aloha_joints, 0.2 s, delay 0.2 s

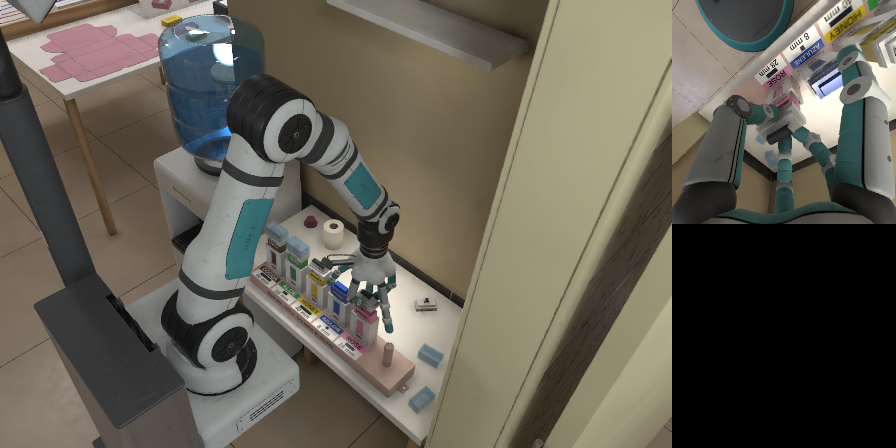R joints -1 19 128 0 34 0, 455 6 180, -3 -1 -100, 100 3 -3, 24, tips 0 -24 145, 90 -29 145, 9 15 145, -10 16 143, -94 -30 144. Torso joints 785. Base. Camera -191 -551 1185, 51 53 -68, 74 -68 3
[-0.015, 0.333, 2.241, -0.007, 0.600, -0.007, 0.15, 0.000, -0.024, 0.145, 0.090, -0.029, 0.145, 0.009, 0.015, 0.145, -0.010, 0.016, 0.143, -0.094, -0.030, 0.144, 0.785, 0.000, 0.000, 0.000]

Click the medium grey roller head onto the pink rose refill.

[-0.024, 0.362, 2.234, -0.026, 0.588, 0.009, 0.05, 0.000, 0.008, 0.123, 0.090, -0.029, 0.145, 0.008, -0.017, 0.125, -0.015, -0.002, 0.135, -0.099, -0.032, 0.140, 0.785, 0.000, 0.000, 0.000]
